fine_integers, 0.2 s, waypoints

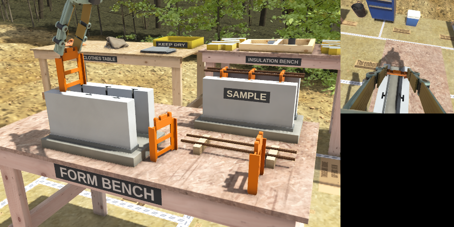R 1121 -422 1048, 44 0 -90, 1 -100 0, 74. Base. Camera 336 414 1185, 42 -84 -33, -90 -44 -3
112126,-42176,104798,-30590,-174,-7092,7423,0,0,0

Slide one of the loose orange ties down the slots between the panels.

112125,-42173,103999,-30591,-177,-7080,6241,15,2,0
